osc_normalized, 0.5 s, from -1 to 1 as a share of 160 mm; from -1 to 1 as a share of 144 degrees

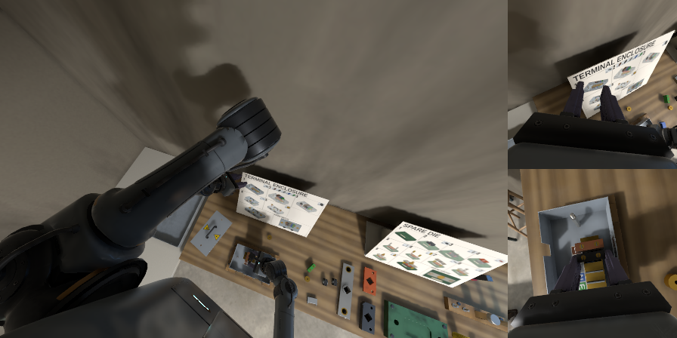R 168 13 25, -14 48 -86, 96 27 0, 45. L 396 231 337, 61 -25 -75, -36 -93 1, 32. Base. Camera 210 35 1018, 35 24 -90, 57 -82 0

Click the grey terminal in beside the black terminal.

[-0.001, 0.001, 0.082, 0.000, 0.000, 0.000, -0.27, 0.000, 0.000, 0.000, 0.000, 0.000, 0.000, 0.32, 0.000, 0.000, 0.000]
